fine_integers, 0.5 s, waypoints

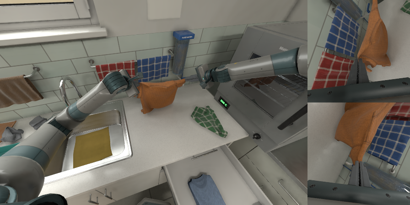R 831 -116 1176, 62 52 -58, 34 49 80, 2. L 693 190 1202, 80 -6 -60, -52 -59 -62, 2. Base. Head 8 45. Camera 138 11 1628, 70 10 -71, 14 -99 0
83051,-11647,117576,8549,23012,10947,243,69284,18989,120240,-22405,11844,-11598,197,0,0,0,1389,7841

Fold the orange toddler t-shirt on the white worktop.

78223,-13864,113739,8737,23529,10597,533,63892,16536,116205,-23026,12187,-10958,0,6,0,1,1384,7847
